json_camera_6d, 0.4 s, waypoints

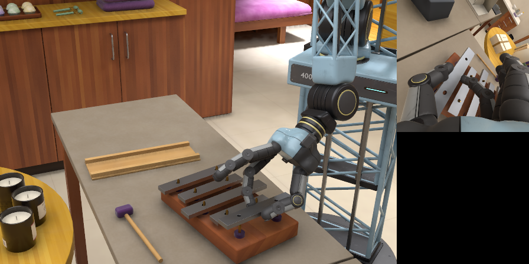R 118 139 1050, -62 75 -24, -78 -62 11, 101, tips 0 -34 176, 30 90 178, 0 90 178, -30 3 173. Camera 682, 0 -90 -43
{"arm": {"position": [0.118, 0.139, 1.050], "rotation": [0.070, -0.257, -0.964, -0.781, -0.615, 0.108], "gripper": 0.101, "thumb": [0.000, -0.034, 0.176], "index": [0.030, 0.090, 0.178], "middle": [0.000, 0.090, 0.178], "ring": [-0.030, 0.003, 0.173]}}

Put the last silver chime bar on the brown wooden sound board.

{"arm": {"position": [0.119, 0.140, 1.050], "rotation": [0.071, -0.259, -0.963, -0.782, -0.614, 0.107], "gripper": 0.086, "thumb": [0.000, -0.020, 0.172], "index": [0.030, 0.090, 0.178], "middle": [0.000, 0.090, 0.178], "ring": [-0.030, -0.012, 0.165]}}
